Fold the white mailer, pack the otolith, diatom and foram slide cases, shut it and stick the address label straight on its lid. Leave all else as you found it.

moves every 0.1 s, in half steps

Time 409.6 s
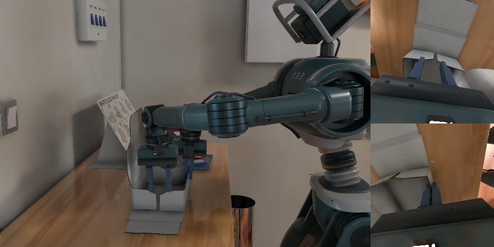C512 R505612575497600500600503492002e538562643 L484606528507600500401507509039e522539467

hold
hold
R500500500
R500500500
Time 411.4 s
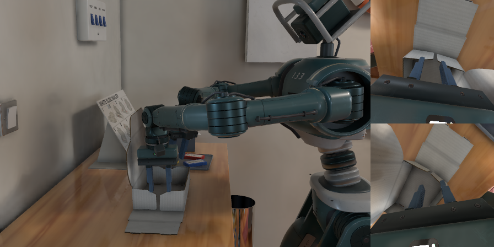C512 R492597585478597509572510569039e536549646 L484606528507600500401507509039e522539467

R465504522516432511500
R466512519514432512500
R473522515514434510500
R482530508516436510500
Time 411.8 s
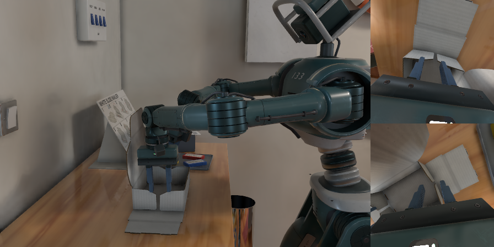C512 R486601588467594506529504596039e538547651 L484606528507600500401507509039e522539467

R488550502513448508500
R491570499508468506500
R495576497503484503500
R497568497
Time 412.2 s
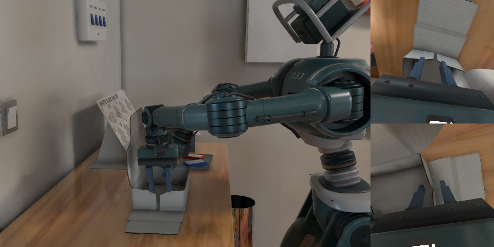C512 R485614588462593503508500600039e540552652 L484606528507600500401507509039e522539467

R497542499
R497516499500502500460
hold
R499502498
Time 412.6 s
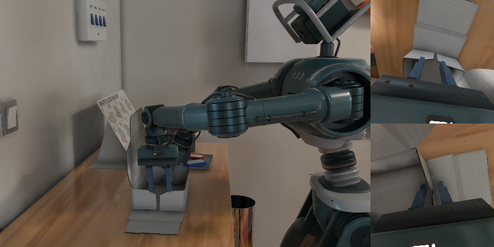C512 R485618588462593503508500600031e540554651 L484606528507600500401507509039e522539467

hold
hold
hold
hold
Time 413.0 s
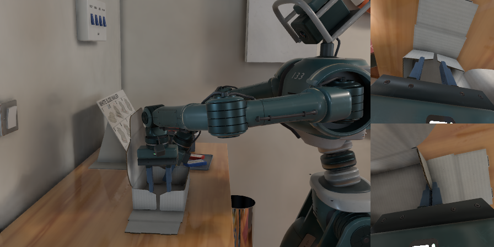C512 R485618587462593504508499600003e540554651 L484606528507600500401507509040e522539467

hold
hold
R499500504
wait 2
L494476487
L489444474500504500500
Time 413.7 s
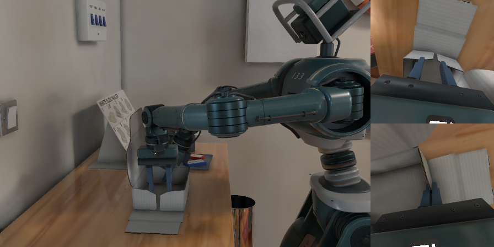C512 R485618588462593504508499600002e540554651 L484605527507600499401507509040e523539467

L484442452513522508500
L486466433526542515460
L488482424533556518500
L489488428535560522500
